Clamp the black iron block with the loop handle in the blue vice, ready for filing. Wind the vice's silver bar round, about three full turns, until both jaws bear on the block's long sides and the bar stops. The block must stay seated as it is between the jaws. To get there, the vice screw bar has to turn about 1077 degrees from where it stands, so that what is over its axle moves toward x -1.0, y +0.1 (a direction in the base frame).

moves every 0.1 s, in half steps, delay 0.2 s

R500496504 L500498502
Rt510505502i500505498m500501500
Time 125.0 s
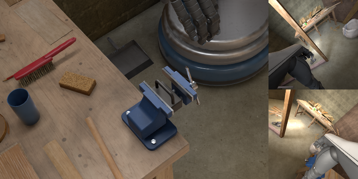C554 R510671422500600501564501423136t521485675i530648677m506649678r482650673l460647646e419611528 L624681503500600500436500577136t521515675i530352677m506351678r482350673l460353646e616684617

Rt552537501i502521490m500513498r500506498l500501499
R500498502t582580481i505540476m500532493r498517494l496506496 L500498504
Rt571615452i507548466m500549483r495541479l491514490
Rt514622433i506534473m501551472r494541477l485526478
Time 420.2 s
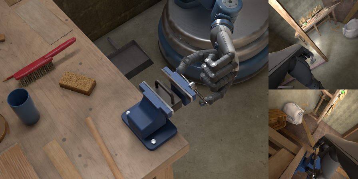C554 R512726407420506440560506420047t487523669i524621678m509562605r486557593l470555585e493681559 L624681503500600501436500577136t521516675i530352677m506351678r482350673l460353646e615683617

R488484499476494503500
hold
hold
R486484501476494505500
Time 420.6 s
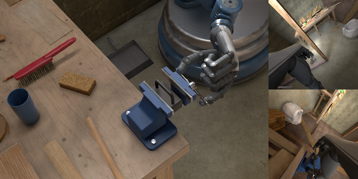C554 R512726407420507441560504420047t487523669i524621678m509562605r486557593l470555585e493681559 L624681503500600500436500577136t521516675i530352677m506351678r482350673l460353646e615683617

hold
R486484501476494503500
hold
R488484501
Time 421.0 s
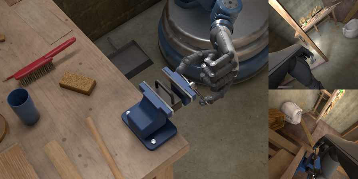C554 R512726407420506440560503420047t487523669i524621678m509562605r486557593l470555585e493681559 L624681503500600501436500577136t521516675i530352677m506351678r482350673l460353646e615683617

R488484501476494505500
R488484501476494503500
hold
R488484501476496503500
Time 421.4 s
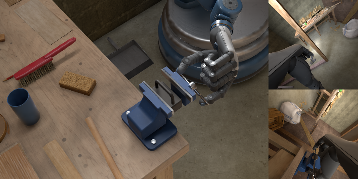C554 R512726407420506440560501420047t487523669i524621678m509562605r486557593l470555585e492681558 L624681503500600500436500577136t521516675i530352677m506351678r482350673l460353646e615683617

hold
R488484501476496503500
hold
R488484501476496501500i475532489
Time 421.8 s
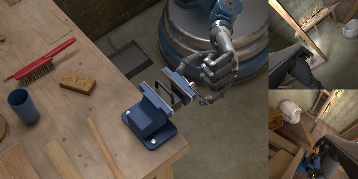C554 R512726407420506440560500420047t488523669i524621678m509562605r486557593l470555585e492681558 L624681503500600501436500577136t521516675i530352677m506351678r482350673l460353646e615683617

hold
R488484501476496499500
hold
R488484499476496501500
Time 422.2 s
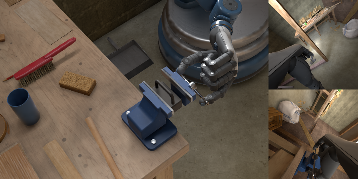C554 R512726407420505440560499420047t488523669i524622678m509562605r486557593l470555585e492681558 L624681503500600501436500577136t521516675i530352677m506351678r482350673l460353646e615683617

R488484499476496501500
Ri475531488
R488484501476496501500
hold
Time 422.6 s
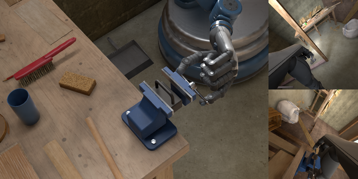C554 R512726407420506440560497420047t488523669i524622679m509562605r486557593l470555585e492681558 L624681503500600501436500577136t521516675i530352677m506351678r482350673l460353646e615683617

R488484501476496501500i475531489
hold
R488484501474496501500
Ri475530489
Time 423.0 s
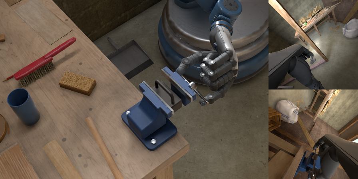C554 R512726407420506440560495420047t488523669i524622678m509562605r486557593l470555585e492681558 L624681503500600501436500577136t521516675i530352677m506351678r482350673l460353646e615683617

hold
R488484501476496499500
hold
R488484501476496499500
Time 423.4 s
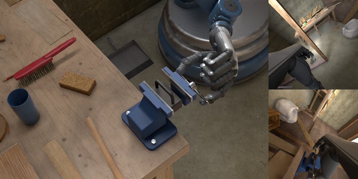C554 R512726407420505440560494420047t488523669i524622678m509562605r486557593l470555585e492681557 L624681503500600501436500577136t521516675i530352677m506351678r482350673l460353646e615683617

hold
R488484501474496501500
Ri475529489
R488484501476496499500
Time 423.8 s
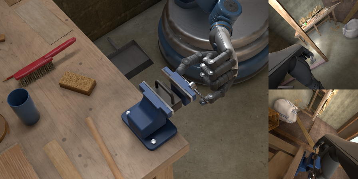C554 R512726407420506440560493420047t488524669i524622678m509562605r486557593l470555585e491681557 L624681503500600501436500577136t521516675i530352677m506351678r482350673l460353646e615683617

R488484501476496499500t529476503
R488484501474496499500t530477503
Rt529476503
R488484501476496499500t529477503i475529490
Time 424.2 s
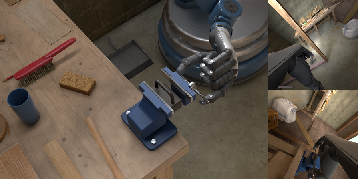C554 R512726406420505440560491420047t488523669i524622678m509562605r486557593l470555585e491681557 L624681503500600501436500577136t521516675i530352677m506351678r482350673l460353646e615683617

R488484501476496499500
Rt529477503
hold
Rt529477503
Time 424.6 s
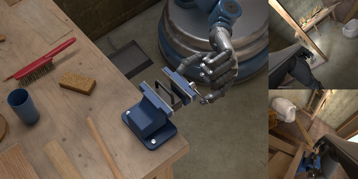C554 R512726406420505440560490420047t488523669i524622678m509562605r486557593l470555585e491681556 L624681503500600501436500577136t521516675i530352677m506351678r482350673l460353646e615683617

Rt529476503
Rt529477503i475528490
R488486501476496499500
R488486501475496497500
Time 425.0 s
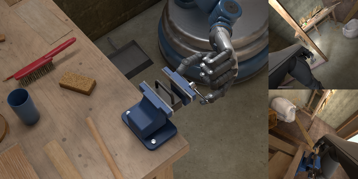C554 R512725406420504440560490420047t490523670i524622678m509562605r486557593l470555585e491681556 L624681503500600501436500577136t521516675i530352677m506351678r482350673l460353646e615683617

hold
Rt527476503
R488486501476496499500t528477503
Ri475527490
